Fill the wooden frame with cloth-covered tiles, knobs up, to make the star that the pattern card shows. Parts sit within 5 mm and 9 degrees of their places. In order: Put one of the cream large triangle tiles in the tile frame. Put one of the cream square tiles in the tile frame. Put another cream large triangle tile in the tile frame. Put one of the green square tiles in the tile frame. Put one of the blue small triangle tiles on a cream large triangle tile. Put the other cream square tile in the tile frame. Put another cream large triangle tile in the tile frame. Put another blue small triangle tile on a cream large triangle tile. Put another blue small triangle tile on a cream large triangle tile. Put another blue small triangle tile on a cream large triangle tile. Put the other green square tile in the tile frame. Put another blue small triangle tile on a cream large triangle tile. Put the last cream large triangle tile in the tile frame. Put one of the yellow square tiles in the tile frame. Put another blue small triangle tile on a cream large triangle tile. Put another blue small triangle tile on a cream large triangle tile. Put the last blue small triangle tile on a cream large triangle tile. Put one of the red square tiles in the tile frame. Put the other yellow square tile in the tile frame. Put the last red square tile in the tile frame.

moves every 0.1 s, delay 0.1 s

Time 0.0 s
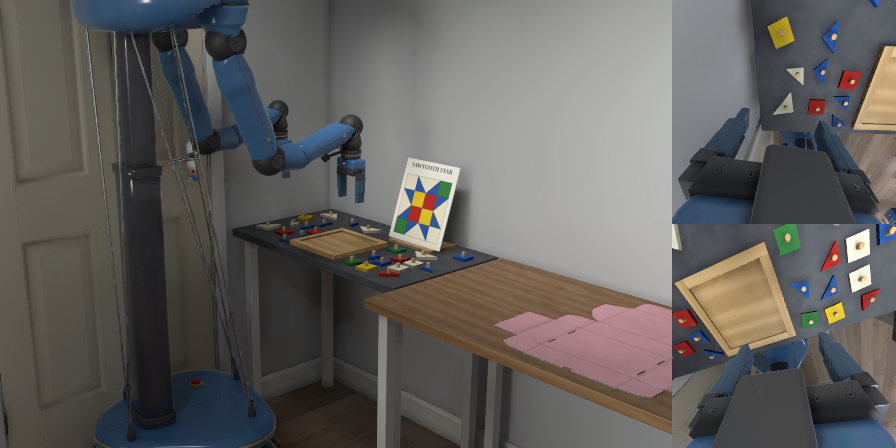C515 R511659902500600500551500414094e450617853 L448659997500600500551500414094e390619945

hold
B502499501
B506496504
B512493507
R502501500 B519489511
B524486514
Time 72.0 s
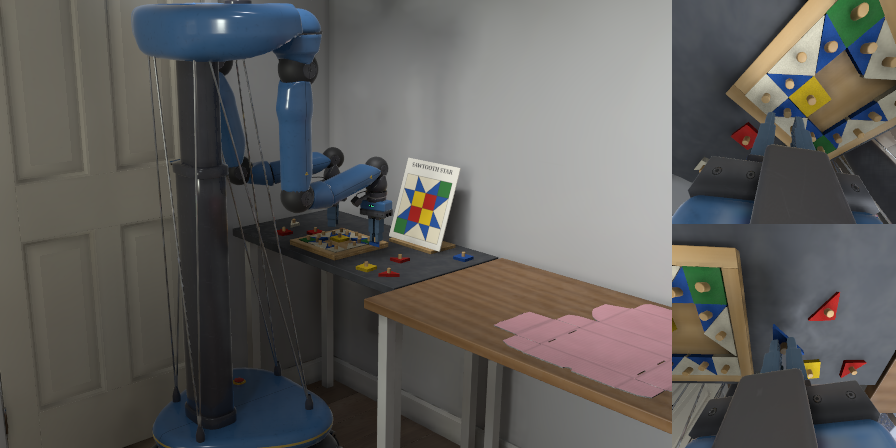C515 R526691898501600499579499439011e470642842 L494693951500600500480500402026e417641930

R457501531 L477501528500495500500
R458501530501501501500 L478504527501495500500
R462504528 L479507525501495501500
R475510519500501501500 L484509520500496500500
R489515509 L488510515500496500500
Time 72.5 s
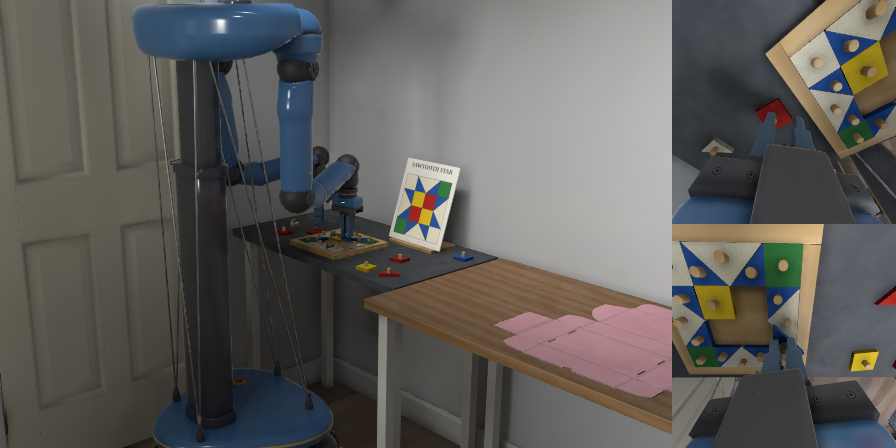C515 R506693912500600500578499437011e471642841 L483696965500600500489500401026e411642930

R497511503 L494507507
L499502502
hold
hold
R499500500
hold
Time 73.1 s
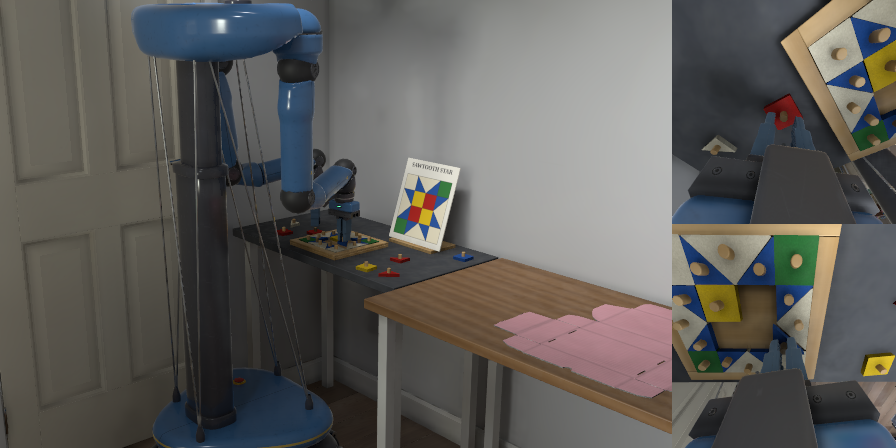C515 R505696913500600500577500437011e471642841 L481698967500600500491500400026e410642930

R500502500 L500501500
R500505499 L500504500
R500506498 L500507500
R501506496 L500509500
R501505496 L500509500
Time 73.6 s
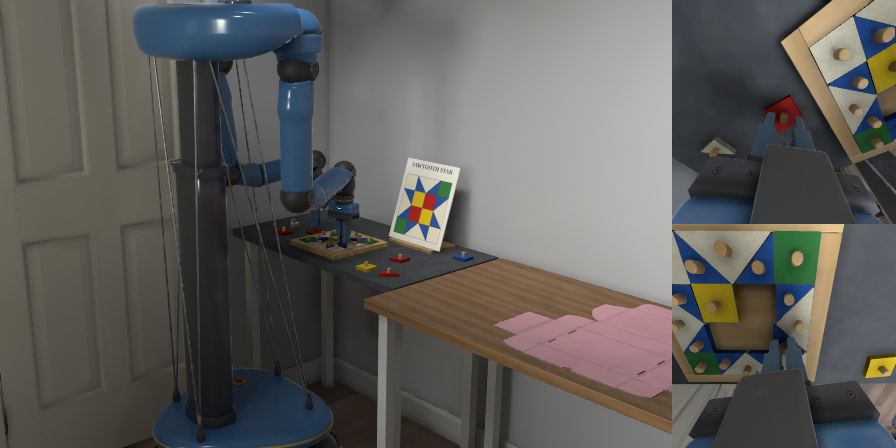C515 R505698912500600500577500437011e471642841 L481700967500600500491500400026e410642930

R500504497 L500507500
L500504499
hold
R500500500 L500500500
R500500500500500500510 L500500500500500500474
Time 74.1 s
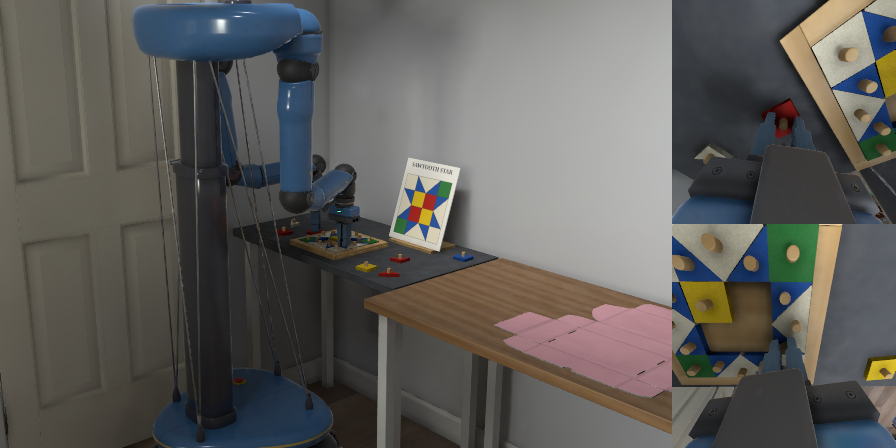C515 R506700911500600500577500437011e470642840 L481703967500600500491500400026e410642930

hold
hold
hold
hold
hold
R500498500 L500498500
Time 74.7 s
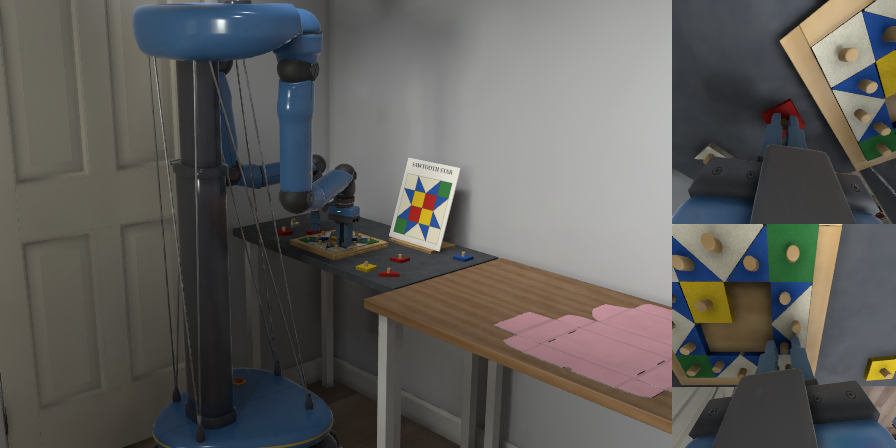C515 R506700911500600500577500437021e470642840 L481703967500600500491500400011e410642930

R501487499 L500487500
R502478496500500500505 L501476497
R506484482500499500500 L505474483500499500500
R512494467500498500500 L509478469500498500500
R516499458500498500500 L512487461500497500500
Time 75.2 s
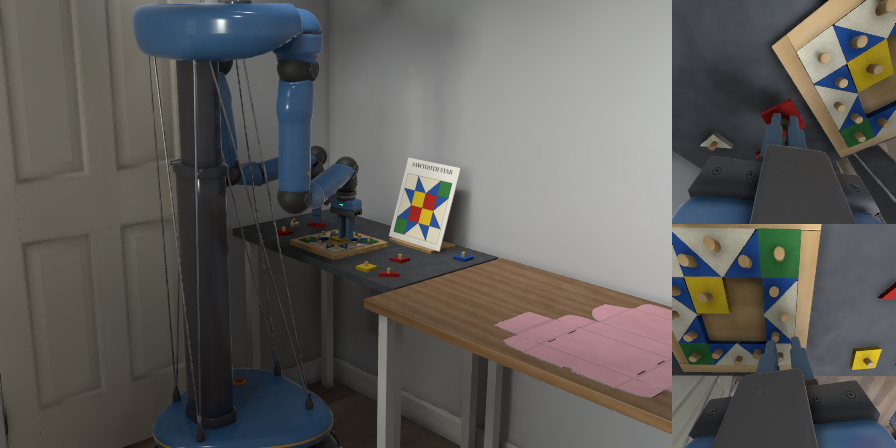C515 R508693906500600500578500438024e469642838 L483693962500600500492500400011e410642930

R517500454 L513496457500497500500
R518500453500498499500 L514500456499498500500
R518501454 L513500457499498500500
R518504456499498500500 L513501459499497500500
R517507458499498500500 L512504462499497500500
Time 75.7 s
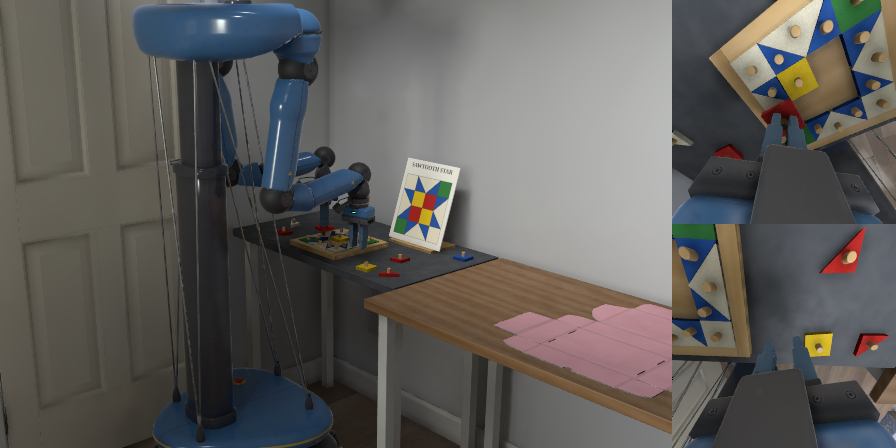C515 R518694878499600501581501441026e454640831 L491691937500600501498501400011e412642927

R513510466499498499500 L508510475
R509511476 L504515489
R505507487 L501511497
hold
L499500501500499500500
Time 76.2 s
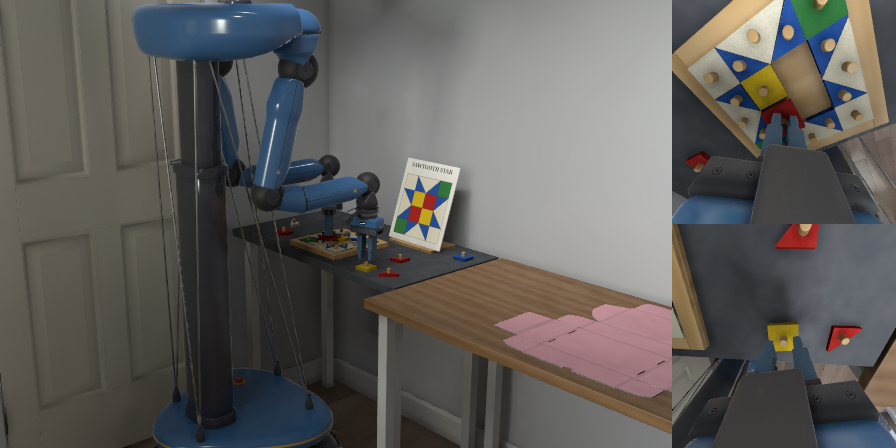C515 R523698867500600501582500442026e450639834 L493696929500600500499500400011e413642927

hold
hold
R500503500 L501503500
R499506500 L501506501
R499508500 L500507501
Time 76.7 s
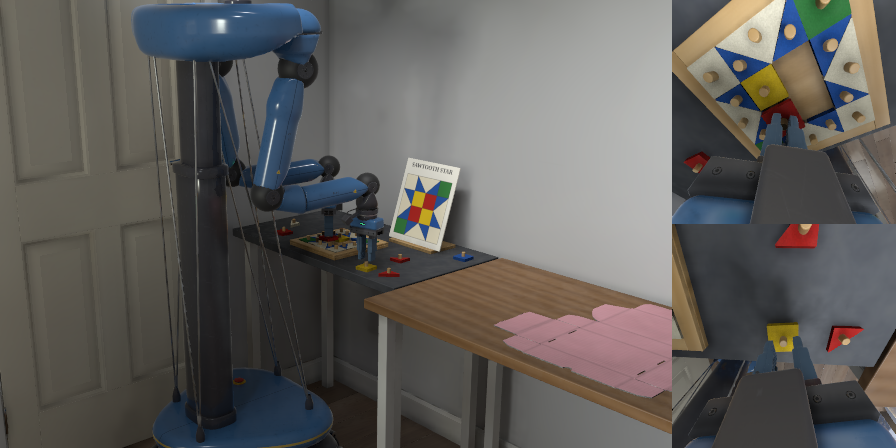C515 R522699867500600500582500442026e450639833 L493697930500600500500500400011e413642927

R500509500 L499506501
R500508500 L499504500
R500506500 L499502500
R500503500
hold
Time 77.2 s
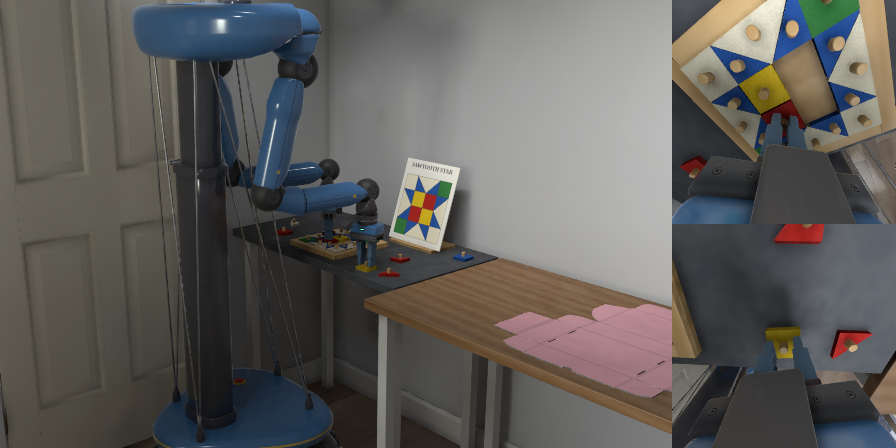C515 R522703867500600500582500442026e450639833 L493700930500600500500500400011e413642927

L500500500
R500500500500500500474 L500500500500501500510
hold
L500500500500500500500
hold
hold
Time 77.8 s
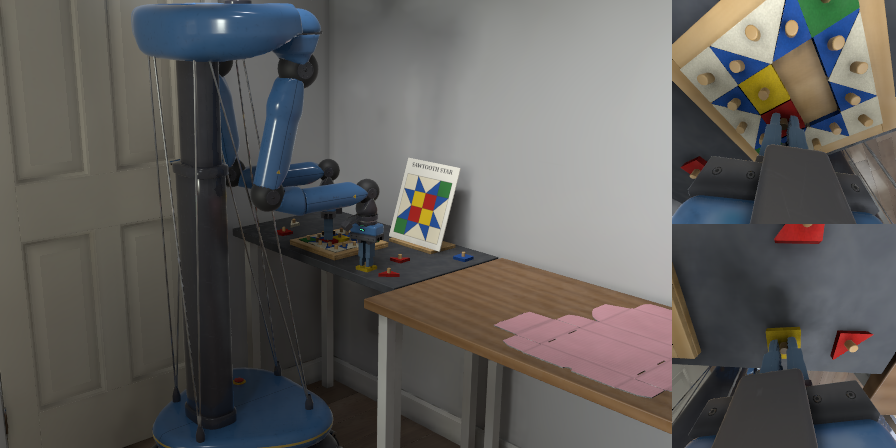C515 R522703867500600500582500442011e450639833 L493700930500600500499500400020e413642927

hold
R500493500 L500493500
R499481501 L499481500
R495474511 L492479507500499500505
R489474527500502500500 L481489518500497500500
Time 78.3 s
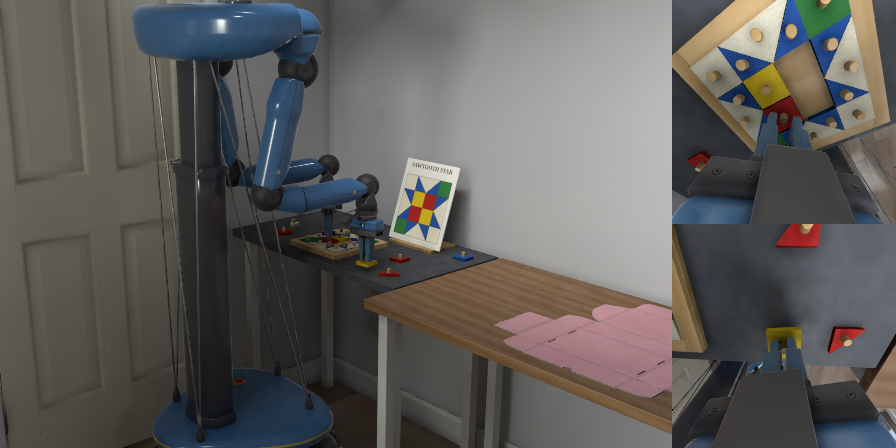C515 R522698868500600500581500442011e450639833 L492695930500600500500500400021e413642927

R484482540500503500500 L472498527500496500500
R481492547500503501500 L467500532500496500500
R481498549501503501500 L465500533500496500500
R480500550501503501500 L465501533500496500500
R480500550501503501500 L466501533501496501500
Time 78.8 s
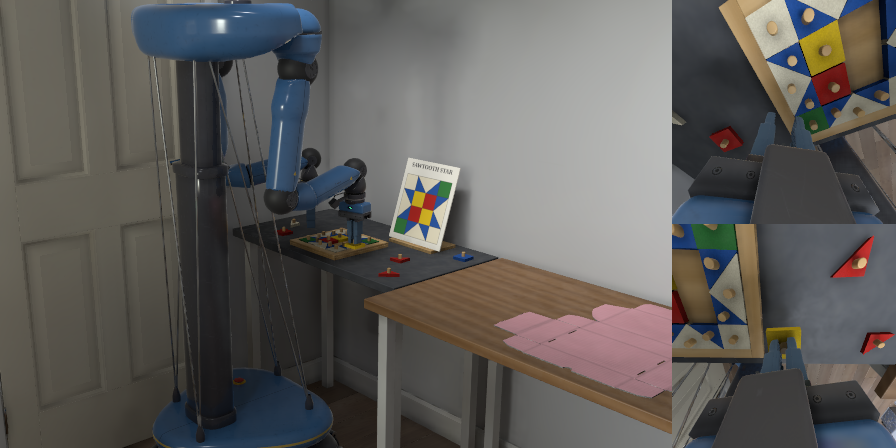C515 R513691891501600500578499438011e460640830 L476693946500600499507499400026e400642926

R481500550501503501500 L466500533501496501500
R481501548501503500500 L466502533501496500500
R481502547500503500500 L467505532501496500500
R485506537 L472508527500496501500
R492513521501502501500 L479511521501497501500
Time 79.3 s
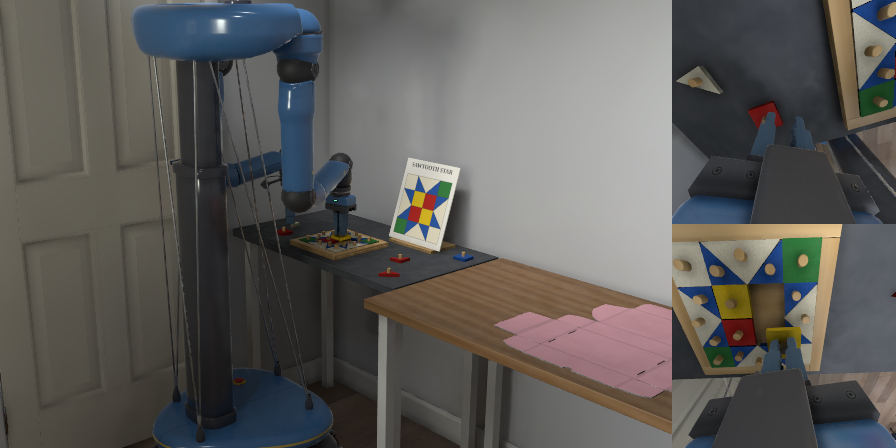C515 R502692917501600499575499434011e472642842 L457695964500600499515499401026e392641919

R497513508 L487509513501498500500
R500506502 L495504505
hold
hold
hold
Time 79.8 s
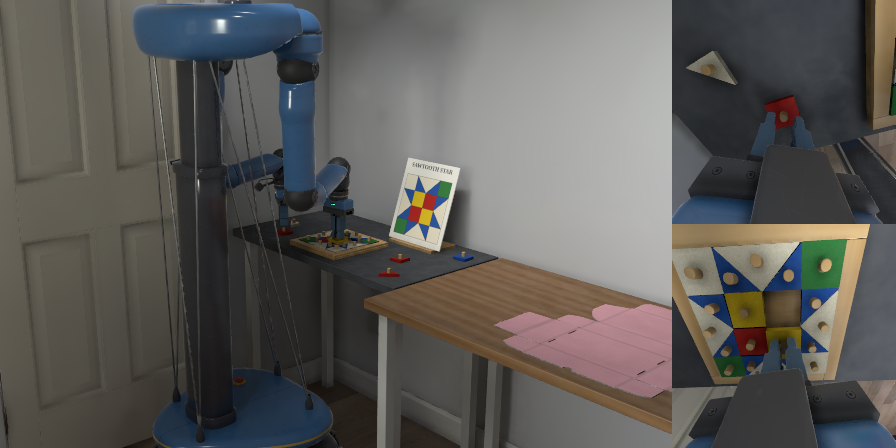C515 R501696921500600500574500433011e473642846 L453698969500600500517500401026e392641917

R500504500 L500502500
R499507499 L501505500
R499507498 L500508500
R499506498 L500509500
R499505499 L500508500
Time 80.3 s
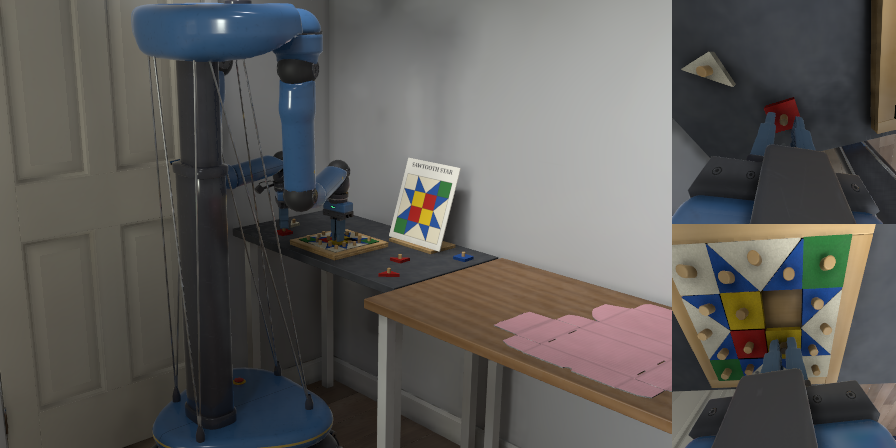C515 R501699920500600500574500433011e473642845 L453701969500600500517500401026e392641917

R499503499 L500507500
hold
hold
R500500500500500500510 L500500500500500500474
hold
hold
